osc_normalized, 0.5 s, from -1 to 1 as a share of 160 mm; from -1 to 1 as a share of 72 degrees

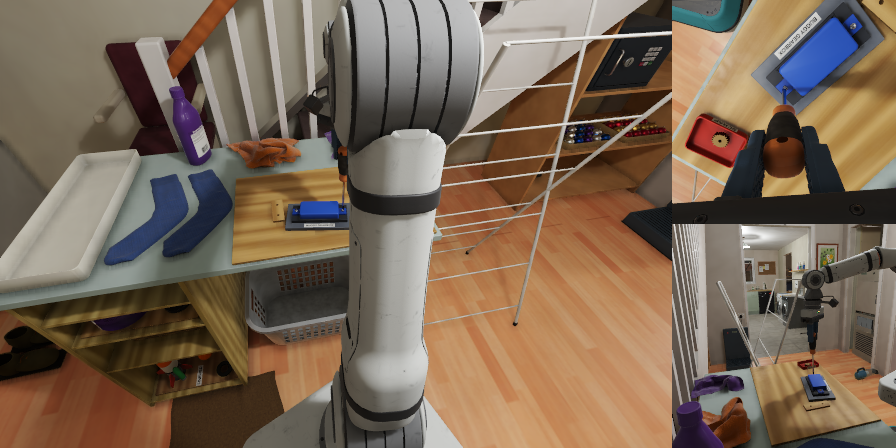R 485 -227 198, -2 -1 -100, 94 35 -2, 27. Camera -7 107 567, 60 -38 -70, -53 -85 0

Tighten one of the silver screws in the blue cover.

[0.017, 0.016, -0.005, 0.009, 0.004, 0.786, 0.68]
